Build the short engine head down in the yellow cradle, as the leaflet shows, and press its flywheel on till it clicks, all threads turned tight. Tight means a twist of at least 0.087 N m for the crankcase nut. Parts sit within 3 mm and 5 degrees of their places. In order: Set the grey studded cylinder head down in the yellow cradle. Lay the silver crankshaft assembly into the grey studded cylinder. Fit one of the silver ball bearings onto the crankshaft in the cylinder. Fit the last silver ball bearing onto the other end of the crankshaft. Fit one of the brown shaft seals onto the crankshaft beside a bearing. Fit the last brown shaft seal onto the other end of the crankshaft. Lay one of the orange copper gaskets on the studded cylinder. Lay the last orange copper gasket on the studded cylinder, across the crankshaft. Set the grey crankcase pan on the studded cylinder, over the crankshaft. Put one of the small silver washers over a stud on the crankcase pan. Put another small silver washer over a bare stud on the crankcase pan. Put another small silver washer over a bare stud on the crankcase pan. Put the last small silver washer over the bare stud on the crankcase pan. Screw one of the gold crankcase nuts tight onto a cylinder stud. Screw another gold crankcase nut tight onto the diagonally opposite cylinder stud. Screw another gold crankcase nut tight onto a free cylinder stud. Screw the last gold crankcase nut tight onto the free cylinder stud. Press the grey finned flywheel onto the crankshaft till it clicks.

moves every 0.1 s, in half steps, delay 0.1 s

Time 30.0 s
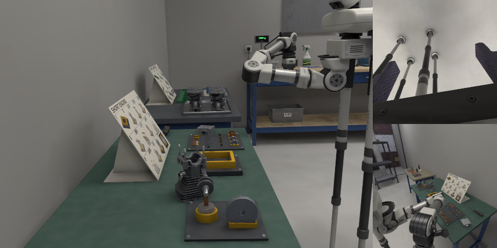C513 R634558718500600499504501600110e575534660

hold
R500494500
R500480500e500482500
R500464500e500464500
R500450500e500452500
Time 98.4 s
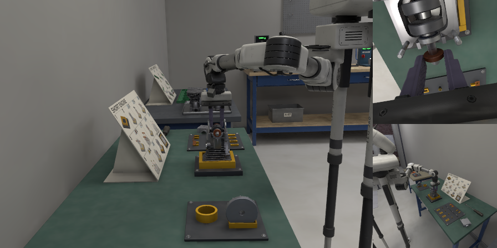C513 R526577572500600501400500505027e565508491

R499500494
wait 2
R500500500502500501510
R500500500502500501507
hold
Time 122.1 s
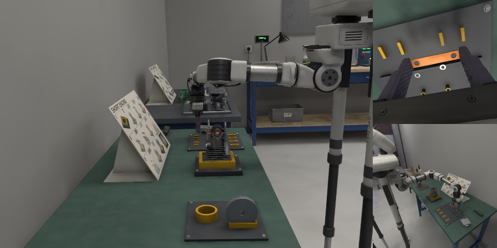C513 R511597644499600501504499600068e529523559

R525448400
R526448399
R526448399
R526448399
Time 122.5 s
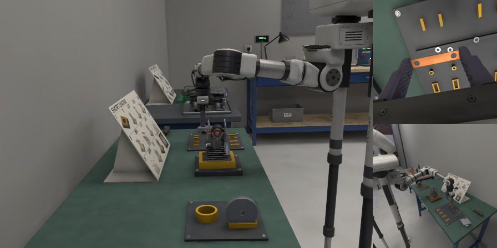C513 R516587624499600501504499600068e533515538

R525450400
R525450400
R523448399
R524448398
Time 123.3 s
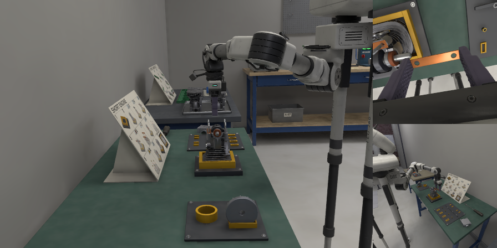C513 R527565581499600501504499600068e561504496

R526478392498500499500
R523494399
R520508414
R513520446
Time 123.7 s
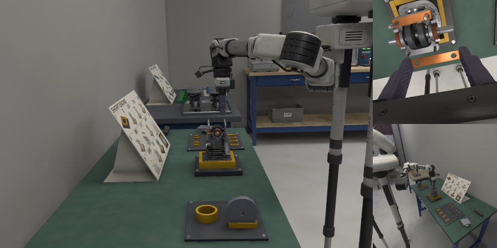C513 R532563563499600501504499600068e575506485

R504524476
R501518496498500499500
hold
hold
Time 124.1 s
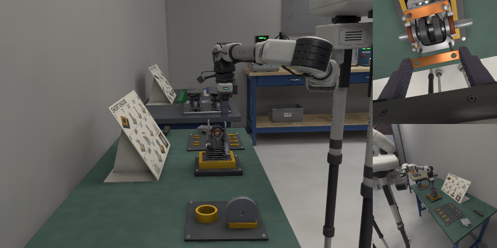C513 R533566558500600501504499600068e581509481

hold
R500508500
R501516503
R501520503
R500520500
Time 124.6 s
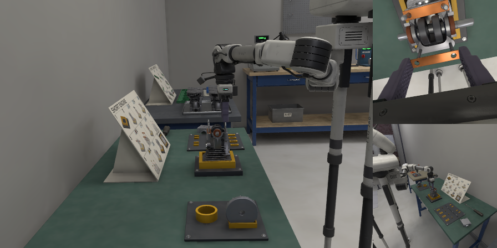C513 R533568558500600501504499600068e581509481

R500528500
R500538500
R500538500
R500532500
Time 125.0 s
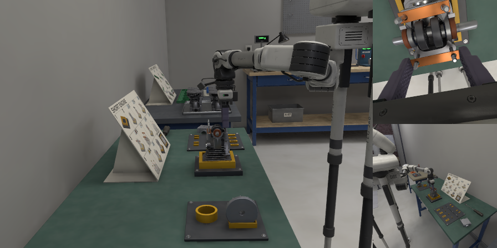C513 R533574558500600500504500600068e580512481

R500518500
hold
hold
R500502500500500500507
hold
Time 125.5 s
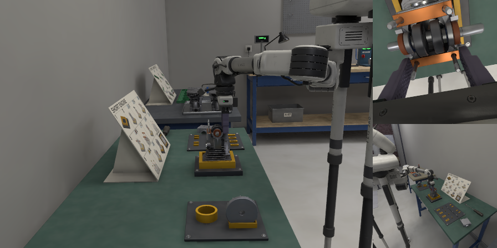C513 R533578558500600500504500600068e579514481

hold
hold
R500494500
R500482500
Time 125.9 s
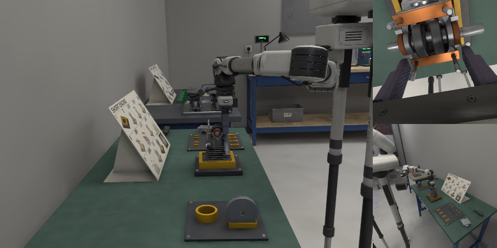C513 R533578558500600500504500600075e579514481

R499460502
R498434506500498500500
R498430530500492500526
R496452570500480500500
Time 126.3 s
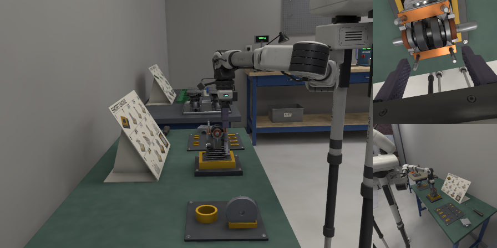C513 R533570559500600500504500600075e580510481

R491480601500472500500e420454567
R490498614500470500500e412458578
R491506615501470498500e407488582
R492516614501470498500e406518581
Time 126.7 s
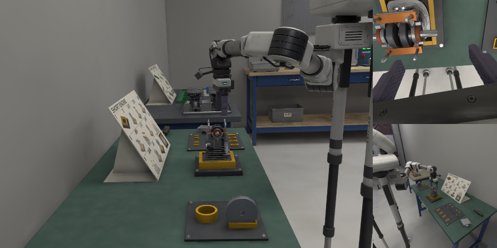C513 R531564576500600500487500599100e566501493

R491524612502470501500e414518587
R492528611502470501500
R492528611502470501500
R492528611502470501500
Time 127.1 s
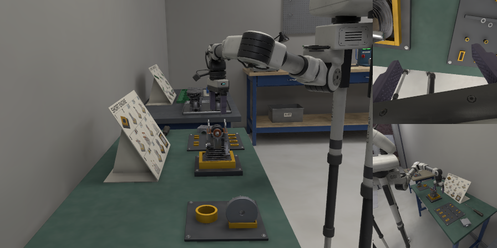C513 R529569601500600500464500593101e545503516

R492530611502470501500
R490530610502470501500
R490530610500470500500
R492530611501470498500
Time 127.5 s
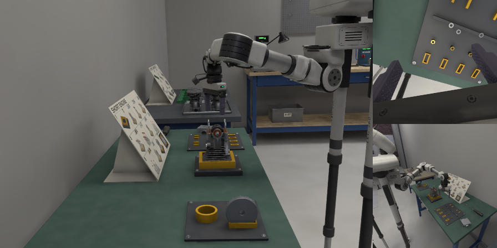C513 R528574621500600500447500585101e538504532

R492530611503470499500
R491530608502470501500
R490528610502470501500
R490530610502470501500
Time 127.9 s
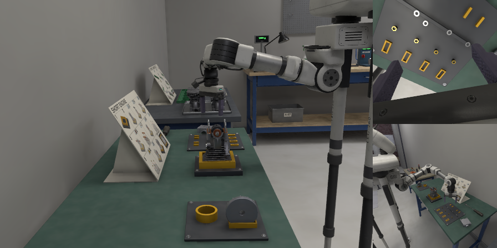C513 R526580643501600499430501572101e532508555

R490530610502470501500
R490530610502470501500
R490530610502470501500
R490530610502470501500
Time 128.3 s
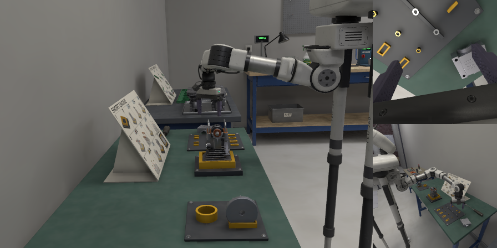C513 R524587666501600499417501555101e532513577

R491534601502472501500
R492542586502476501500
R493544560502484501500
R494540530502492501500
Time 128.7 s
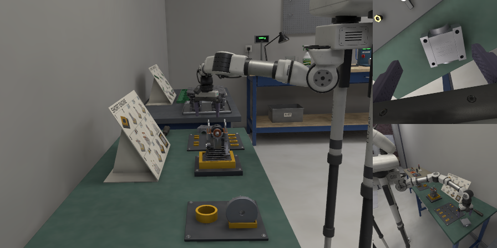C513 R523595688500600499407501536101e539523601

R495526507
hold
hold
R500500500
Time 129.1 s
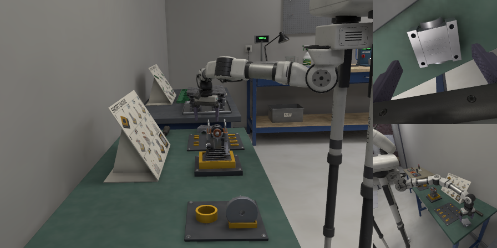C513 R522599690500600500406500534101e540525602

hold
R500502500500500500492
R498512499
R497526498
R495542497
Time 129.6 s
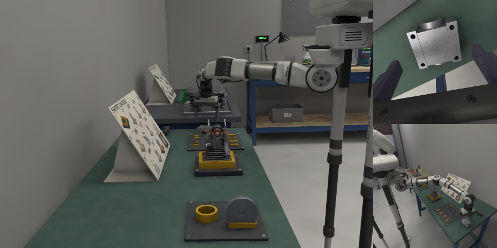C513 R522601690500600500406500534100e539525602

R494550498
R496546499
R498534499
R500518500
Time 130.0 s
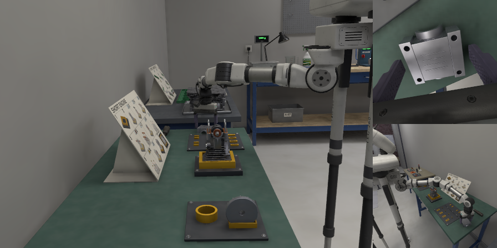C513 R521611689500600500406500535093e540531603

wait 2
R500500500500500500460
R500500500500500500460
R500500500500500500460
hold
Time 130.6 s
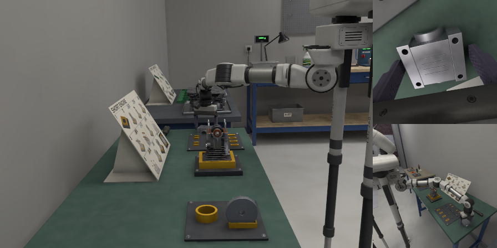C513 R521611689500600500406500534093e540531603

R500500500500500500460
R500500500500500500490
R500500500500500500490
R500500500500500500490
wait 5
R500486500
R500470493
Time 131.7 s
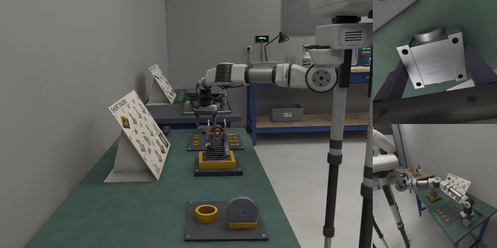C513 R521611689500600500406500535076e540531603

R500450471500498500500
R501440442500496500500
R501442413500494500500
R502448397498492499500
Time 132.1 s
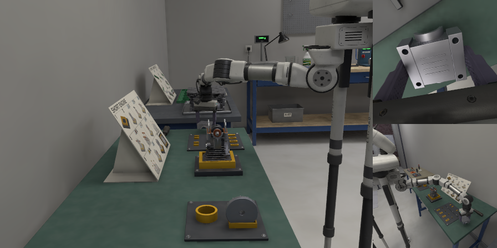C513 R521603684500600500406500533076e537525596

R502452387498492499500
R502452387498492499500
R503454386498492499500
R503454386499492497500
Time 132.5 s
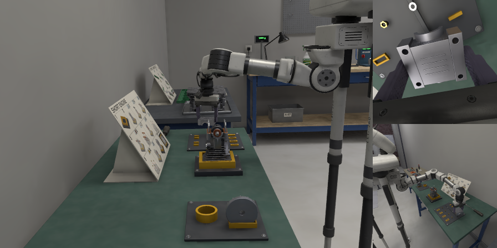C513 R522593662499600500404499528076e531515574

R503454386500492500500
R502452387500492500500
R503454386498492499500
R503454386498492499500e527476390
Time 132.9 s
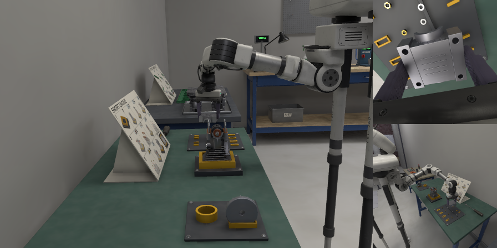C513 R523583637499600500403499522076e534505546

R503454386498492499500e530492385
R502454387498492499500e538492388
R500454386498494499500e547490392
R503454386500494500500e550510391
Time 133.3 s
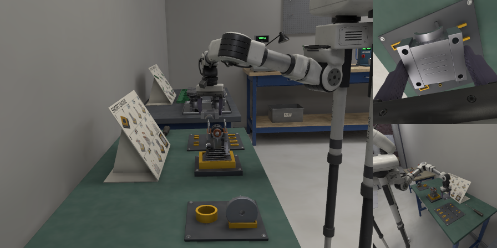C513 R523575617500600500402500518076e539503529

R503452386500492500500e556514393
R502454385498492499500
R502456385498492499500
R503460383498492499500
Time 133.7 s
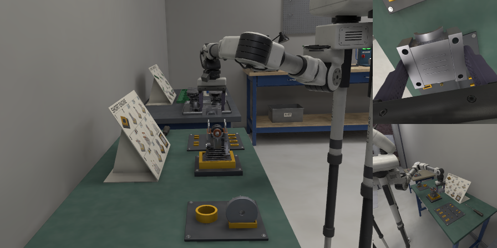C513 R524566594500600500401500513076e551504508

R501468382500492500500
R502480380500492500500
R502492387500492500500
R503504403498494499500
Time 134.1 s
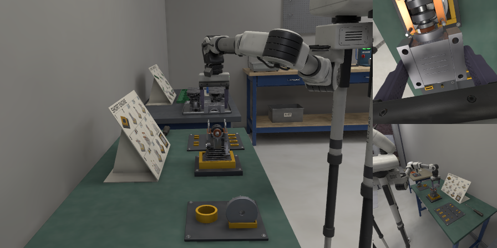C513 R525559567499600500400499507076e572505487

R501518438498496499500
R499526473
R499518494
hold
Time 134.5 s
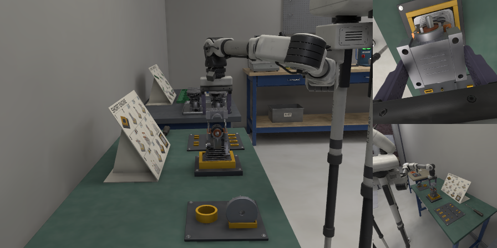C513 R525562556500600500400500504076e578507483

hold
R501504506502500501500
R502510511503500502500
R502514511
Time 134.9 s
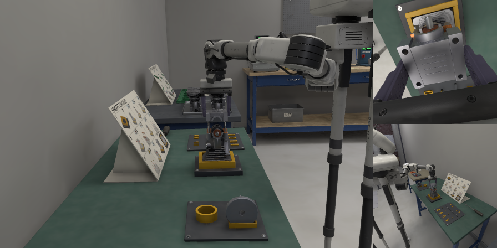C513 R525564557500600500400500504076e578508483

R503514507
R501518503
R499524502
R500532500
